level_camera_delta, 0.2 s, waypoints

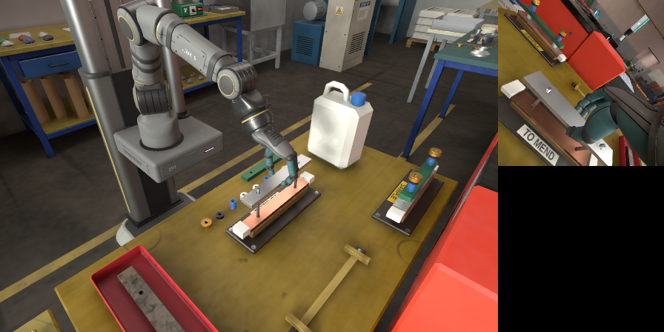R 66 384 485, 1 100 0, 73 -1 -68, 25, tips 12 20 104, 21 57 105, 5 57 105. Base. Camera 497, 0 59 81, 100 0 0

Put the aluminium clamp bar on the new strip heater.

R500507500500500500485t501519494i498490498m500490497 B500500500
